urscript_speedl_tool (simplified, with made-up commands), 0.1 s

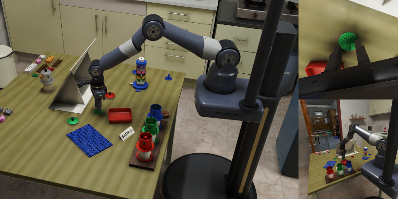R -209 1000 1369, 0 100 0, -39 0 92, 30. Base. Camera 1813, 3 57 82, 100 -5 0

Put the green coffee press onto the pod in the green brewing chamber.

speedl(in_tool([0.000, 0.000, 0.000, 0.00, 0.00, 0.00]), a=5)
rq_move(234)
set_base([0.000, 0.000, 0.00])
